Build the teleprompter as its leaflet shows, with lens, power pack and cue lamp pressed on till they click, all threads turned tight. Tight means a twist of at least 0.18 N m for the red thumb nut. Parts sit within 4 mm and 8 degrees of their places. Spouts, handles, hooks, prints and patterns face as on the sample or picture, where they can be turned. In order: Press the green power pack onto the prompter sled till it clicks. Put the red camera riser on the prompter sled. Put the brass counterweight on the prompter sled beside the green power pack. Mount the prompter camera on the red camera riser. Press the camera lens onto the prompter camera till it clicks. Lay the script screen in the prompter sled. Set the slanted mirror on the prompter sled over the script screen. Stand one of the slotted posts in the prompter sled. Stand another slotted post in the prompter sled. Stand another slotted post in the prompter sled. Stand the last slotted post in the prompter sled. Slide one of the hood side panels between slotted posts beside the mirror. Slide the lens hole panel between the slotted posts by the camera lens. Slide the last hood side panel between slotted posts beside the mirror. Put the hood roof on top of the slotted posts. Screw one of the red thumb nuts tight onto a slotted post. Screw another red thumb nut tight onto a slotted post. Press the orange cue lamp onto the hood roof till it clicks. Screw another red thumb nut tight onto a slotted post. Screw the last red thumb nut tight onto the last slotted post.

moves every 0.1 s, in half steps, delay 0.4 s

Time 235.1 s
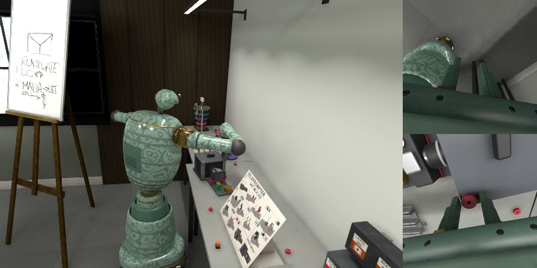C521 R549701656500600499460500592034e558648584 L407726749499600500577501564032e338656741

R500500500500386500500
R500500500500386498500
R500500500500386498500
R498500500500388500500
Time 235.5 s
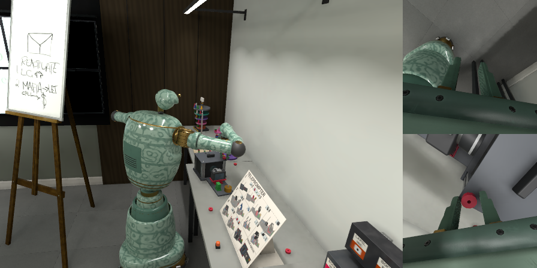C521 R549701656499600499405500533034e558650584 L407726749499600500577501564032e338656741

R500500498500388500500
R500498498500386500500
R498498500500388500500
R498500500500386500500
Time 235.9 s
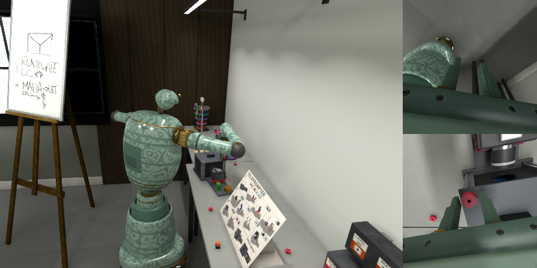C521 R549701656500600499412500452034e558653585 L407726749499600500577501564032e338656741

R500500500500386500500
R500500498500386500500
R500500500500386500500
R500500500500386498500
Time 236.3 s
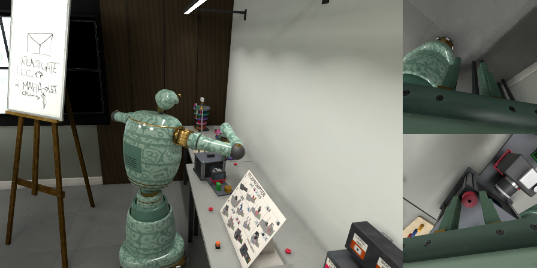C521 R549701656500600499475499403034e558655585 L407726749499600500577501564032e338656741

R500498500502386500500
R498498498500386500500
R498500498500388500500
R500500500500388500500
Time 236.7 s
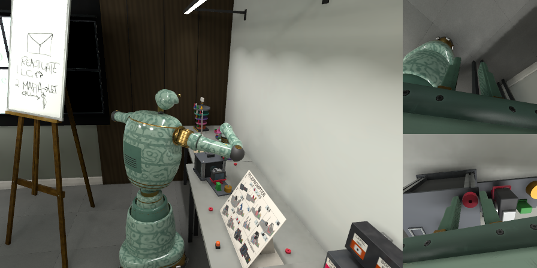C521 R549701656500600499563499422034e557659586 L407726749499600500577501564032e338656741

R500500500500388500500
R500498500500388500500
R498498500500394500500
R500500500500424500500
